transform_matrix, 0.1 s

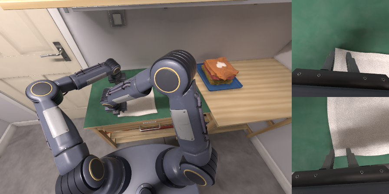R 387 114 845, 23 -1 -97, -1 -100 1, 30. L 613 117 843, 28 0 -96, -1 -100 0, 29. Base. Head -7 54. Camera 46 -7 1451, 58 -7 -81, -12 -99 0
right matrix: 0.974 -0.009 0.226 0.387 -0.008 -1.000 -0.007 0.114 0.226 0.005 -0.974 0.845; gripper: 0.030
left matrix: 0.961 -0.006 0.278 0.613 -0.005 -1.000 -0.002 0.117 0.278 0.000 -0.961 0.843; gripper: 0.029
base: 0.000 0.000 0.000
head: -0.119 0.949

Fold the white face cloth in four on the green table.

right matrix: 0.974 -0.008 0.226 0.387 -0.007 -1.000 -0.004 0.116 0.227 0.003 -0.974 0.840
left matrix: 0.960 -0.006 0.278 0.613 -0.006 -1.000 -0.002 0.116 0.278 0.001 -0.960 0.840
